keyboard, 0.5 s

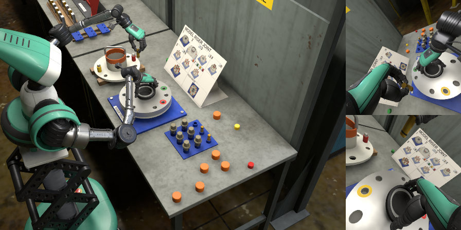R -158 1272 1494, -1 100 3, 65 -2 76, 96, tips 15 -13 123, 21 105 124, 4 107 124, -13 103 122, -28 102 104. L -189 1105 1620, 0 100 1, -93 0 36, 7, tips 15 -35 124, 23 -57 125, 5 -56 125, -10 -43 56, -22 -42 51. Base. Camera 2220, 0 70 72, 100 1 0

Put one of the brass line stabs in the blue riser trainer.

R> a1 f12 s1 x7 thumb -1 -1 0 L> x7
